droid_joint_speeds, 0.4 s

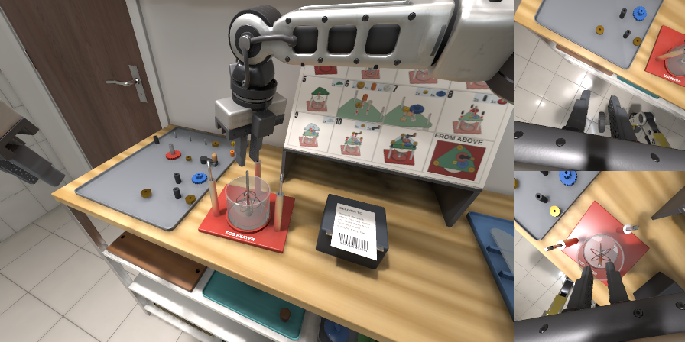R joints 112 12 -101 81 -73 79 33, 486 9 183, 14 9 -99, 56 -83 0, 20. L joints 104 78 -74 125 -83 97 39, 376 299 228, 33 -6 -94, -17 -99 0, 27. Torso joints 381. Base. Camera 127 -2 418, 80 -2 -60, -2 -100 0

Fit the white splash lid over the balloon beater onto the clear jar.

[0.16, 0.61, 0.01, 0.67, 0.02, 0.07, 0.23, 0.60, 0.00, 0.00, 0.00, 0.00, 0.00, 0.00, 0.00, 0.75, 0.000, 0.000, 0.000, 0.000]
